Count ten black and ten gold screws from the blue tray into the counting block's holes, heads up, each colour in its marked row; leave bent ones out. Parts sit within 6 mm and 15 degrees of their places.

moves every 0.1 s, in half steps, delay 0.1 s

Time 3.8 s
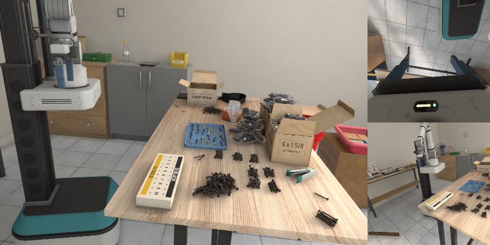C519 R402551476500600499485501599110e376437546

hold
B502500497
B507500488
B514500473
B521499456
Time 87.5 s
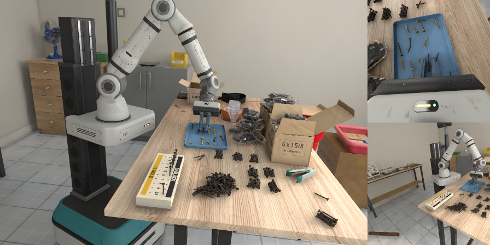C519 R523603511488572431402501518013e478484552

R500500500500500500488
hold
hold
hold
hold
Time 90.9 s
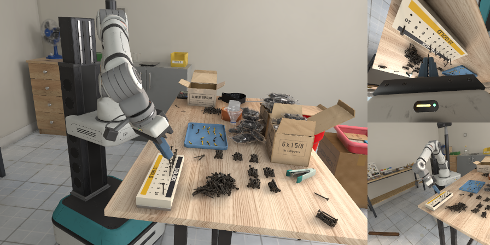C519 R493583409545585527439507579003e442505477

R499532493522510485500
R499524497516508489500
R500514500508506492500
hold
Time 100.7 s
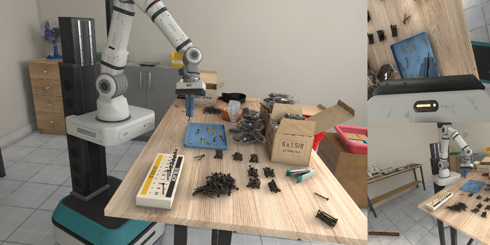C519 R508583498500592461406514532003e443468546

R482494396521512487500
R482494396521512487500
R482494396522512485500
R481494398522512485500
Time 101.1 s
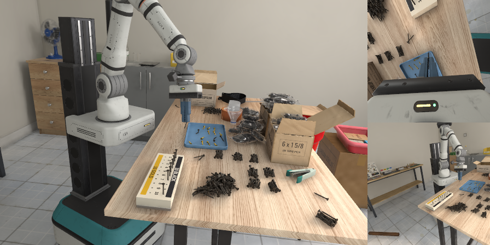C519 R504582477507597476411517543003e442469538

R481494398522512485500
R482492396522512485500
R482492396522510485500
R484494397521510487500
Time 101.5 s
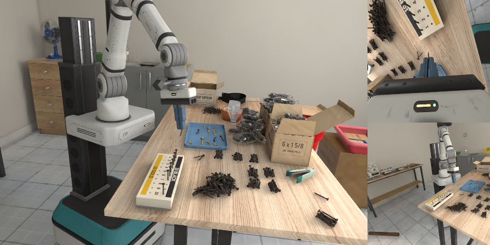C519 R501580455515598490417518553003e444472525

R483494399521512487500
R481494398522512485500
R481494398522512485500
R482494396522512485500
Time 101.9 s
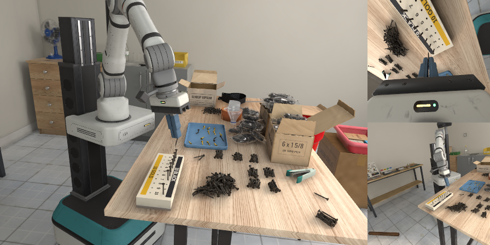C519 R497579434524597504424516562003e445480508

R483494399521512487500
R483494403522512485500
R485494410522514485500
R486496422522514485500
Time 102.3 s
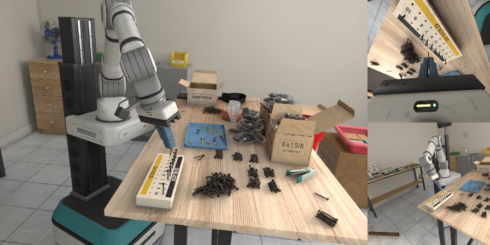C519 R494578413534592517431513571003e444493489

R489500436521512487500
R491512455522512485500
R496526470522512485500
R497538486522512485500
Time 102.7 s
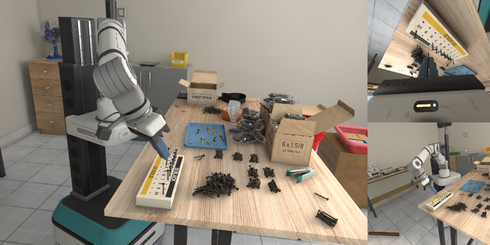C519 R492579401545585528439507579003e442509474

R500544496521512487500
R500540500518510488500
R502528501515508491500
R501514503509504495500
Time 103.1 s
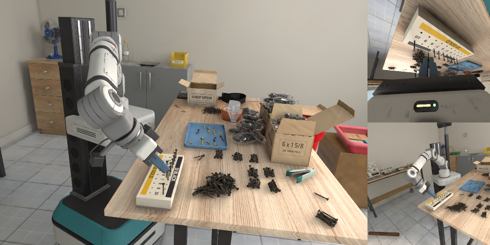C519 R492588400554576535445501584003e439519467

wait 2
R498500499
hold
R500502500
R500506500
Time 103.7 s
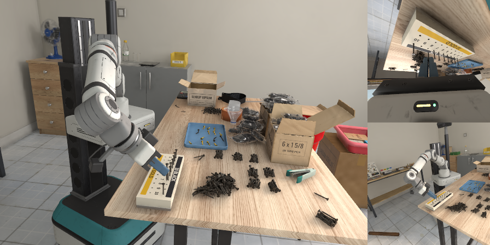C519 R492589400556575536446499584003e439521466

R500510500
R500512500
R500512500
R500514500
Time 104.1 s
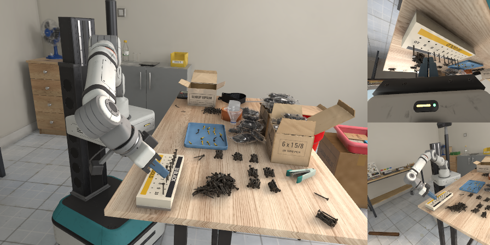C519 R492590400556575536446499584003e439522466

R500518500
R500520500
R500518500
R500514500
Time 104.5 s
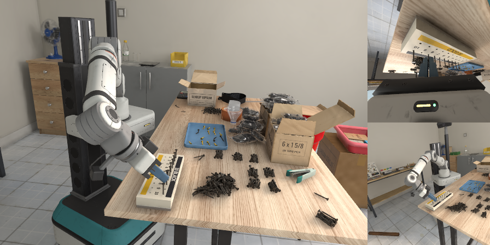C519 R492594400556575536446499584003e439523465

R500510500
R500504500
hold
hold
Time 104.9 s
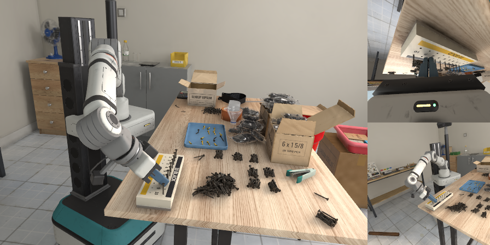C519 R492596400556575536446499584003e439524465

R500498500500500500510
hold
hold
R500500500
hold
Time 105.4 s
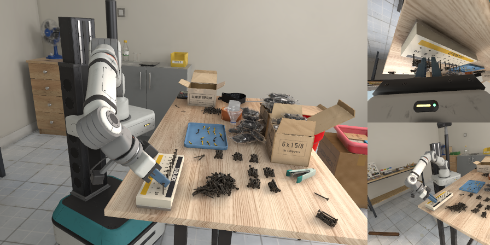C519 R492596400556575536446499584013e439524465

hold
R496492498499500502500
R489478495494498504500
R485462494488494508500
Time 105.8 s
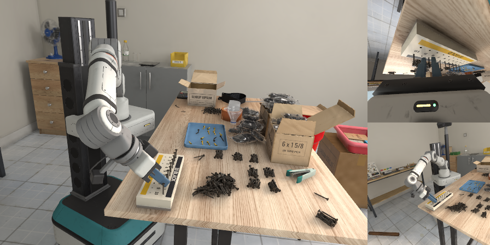C519 R492595400555575536446499584013e439524465

R485450495480490511500
R492452508477486514500
R505464528476486516500
R521482553476486516500
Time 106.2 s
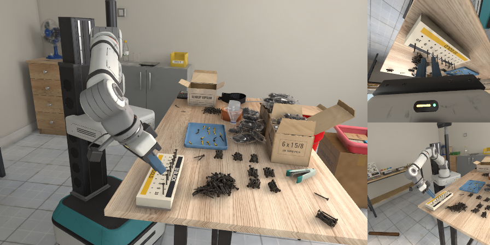C519 R489586400546584529439506579013e440516469

R533496574474486515500
R540504588474486515497
R545506592476486516500
R546506594476486516500
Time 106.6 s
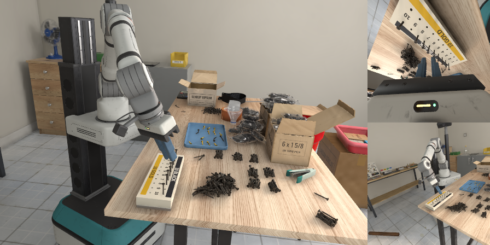C519 R496586416535592517431513571009e444498484

R546506594476486516500
R547506597476486516500
R548508595476486516500
R546508594476486516500
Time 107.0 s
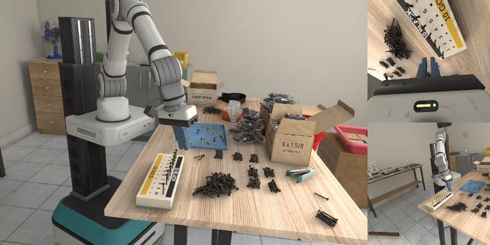C519 R505587435524597503423517561009e449486501

R545506596476486516500
R545506596476486516500
R547506597476486516500
R548508595477486514500
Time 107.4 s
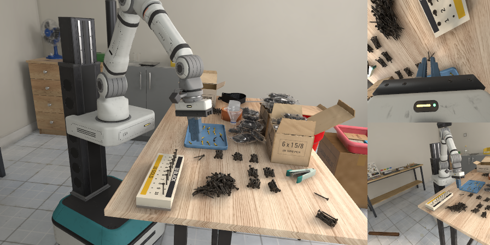C519 R515589455514598487415518550009e453479516

R546508594475486513500
R546506594474486515500
R547506597476486516500
R548508595476486516500
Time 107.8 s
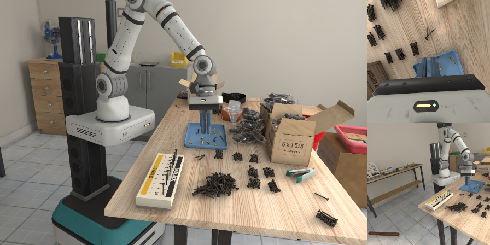C519 R524590475506595470409517537009e458476529

R546508594474486515500
R545506592474486515500
R543506586477486514500
R538506573477486514500
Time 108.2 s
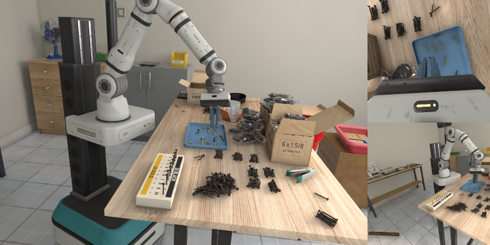C519 R534592495500589454404513524009e466477539

R530506561477488514500
R524508545474488515500
R515512531474486515500
R510516517479486513500
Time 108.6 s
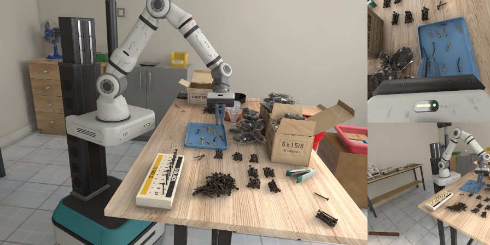C519 R539593506497579439401506514009e474481548

R504514506483490510500
R502510501488494508500
hold
hold
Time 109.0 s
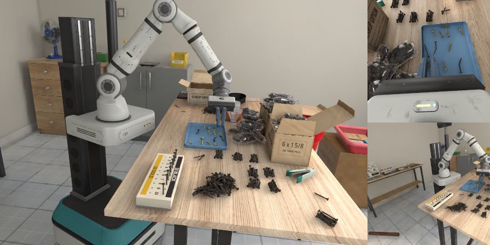C519 R540596508496571430400501507009e480485551

hold
R500502491
R499508482
R498514471
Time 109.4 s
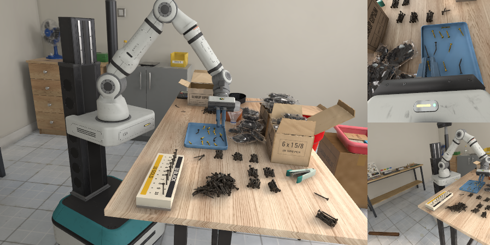C519 R540596507496571430400501507009e480485551

R498520464
R498522464
R500522470500498500500
R500518480
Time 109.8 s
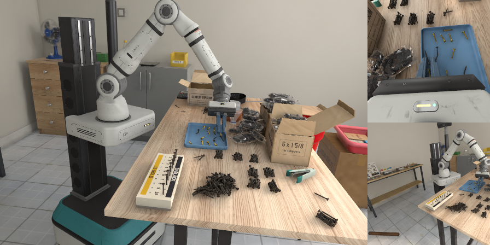C519 R540600500496572430400500507009e482487547

R500514489
hold
R498504499
hold
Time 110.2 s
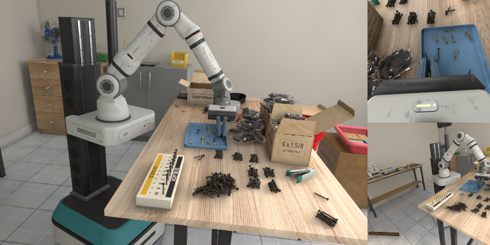C519 R540603498496572430400500506009e484489546

R500500500500500500491
hold
hold
hold
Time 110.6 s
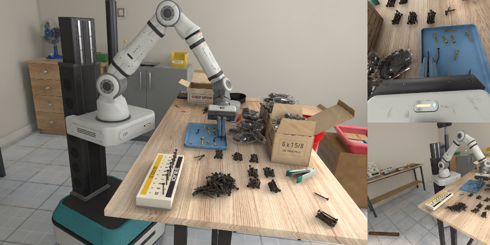C519 R540603498496572430400500506003e484489546

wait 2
R498484499503504497500
R496466498506510492500
R493446495512516483500
R490438487518520479500
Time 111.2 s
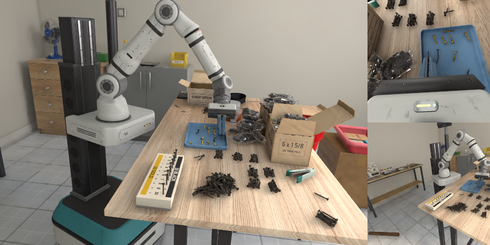C519 R540600498496573432400503509002e482487546

R482442470521524477500
R475454452519524476500
R467470435519524476500
R460482421519524476500
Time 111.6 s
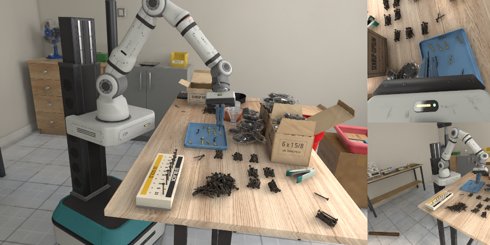C519 R537589492498582443405516526002e470479542

R457490414519524476500
R456492411519524476500
R454492410519524476500
R454492410519524476500
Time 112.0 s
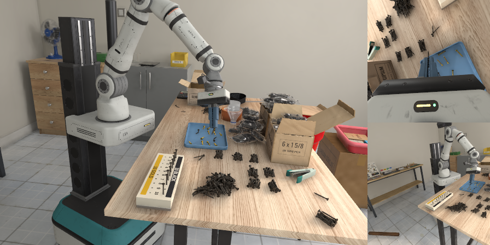C519 R529586475504589455415527545002e461476534

R456492411519524478500
R456492411519524478500
R456494411519524476500
R455494413519522476500
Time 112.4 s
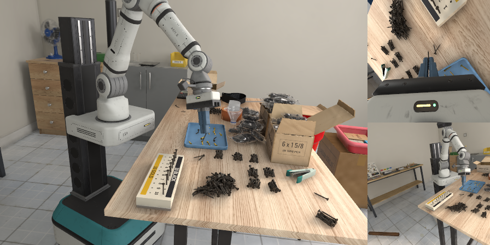C519 R520584456513593466429532563002e454476525

R457492414519522476500
R458492412519524476500
R458492412519524476500
R458492412519524476500
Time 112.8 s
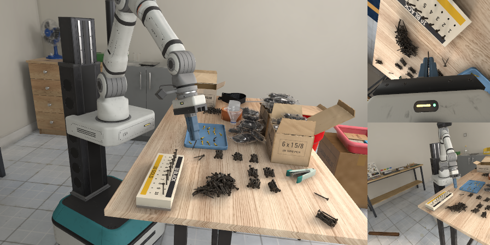C519 R511583438524594476447533578002e449478514

R460492412519524476500
R460492412519524476500
R457492414519524476500
R459492414519524476500
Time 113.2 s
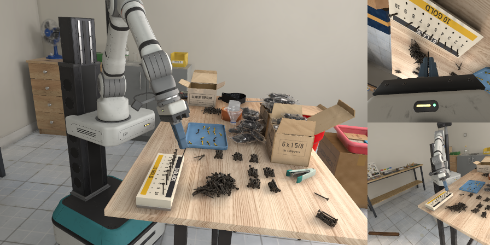C519 R502581420536592485466528590002e445483502

R461492420519524476500
R467494426518524475500
R472502440518524475500
R477514453519524476500
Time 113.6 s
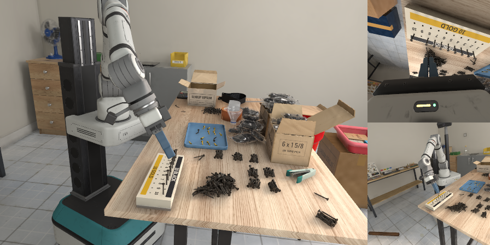C519 R494580403549586490487519597002e440491490

R485528469519524476500
R492534483519524478500
R498532495515520480500
R499524497514514484500
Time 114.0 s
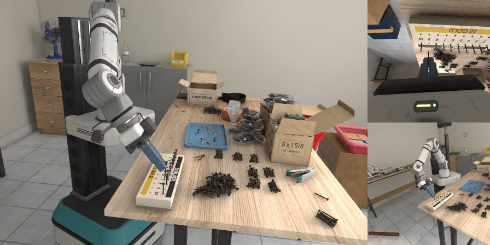C519 R491585396562578491506506600002e436498482

R500512500507508490500
hold
hold
hold
